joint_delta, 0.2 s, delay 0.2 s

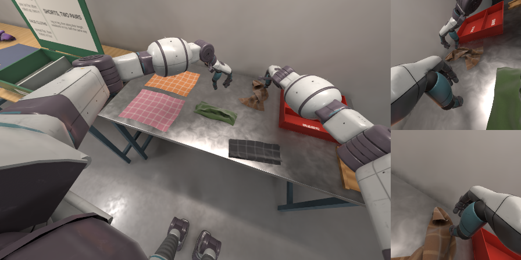R joints 85 19 -79 54 25 -34 56, 1029 -86 77, 34 3 -94, 94 9 34, 38, tips 21 29 153, 30 88 155, 6 87 154. L joints 84 40 -75 78 81 -48 -13, 846 167 102, 1 -2 -100, -70 71 -2, 44, tips 22 -26 153, 30 -90 155, 6 -91 155. Torso joints 513. Base. Head 24 57. Camera 156 28 671, 49 22 -84, 41 -91 0

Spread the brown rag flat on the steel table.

R503504500507509495495508t500496500i500504500m500505500 L500500500500500500501499t500500500i500500500m500500500 E500500
